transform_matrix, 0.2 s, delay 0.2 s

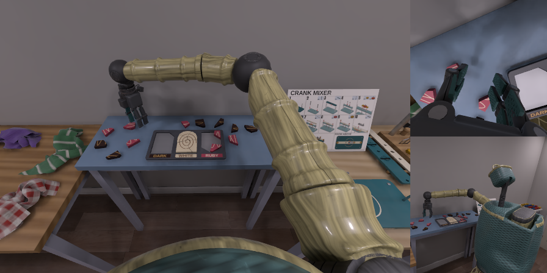R 831 105 65, -1 0 -100, -80 -60 1, 56. Head -16 44. Camera 130 -23 566, 69 -20 -69, -28 -96 0
matrix: 0.599 -0.801 -0.009 0.831 -0.801 -0.599 -0.004 0.105 -0.002 0.010 -1.000 0.065; gripper: 0.056
head: -0.281 0.763

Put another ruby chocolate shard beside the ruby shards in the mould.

matrix: 0.635 -0.773 0.007 0.867 -0.773 -0.635 0.001 0.152 0.004 -0.007 -1.000 0.050
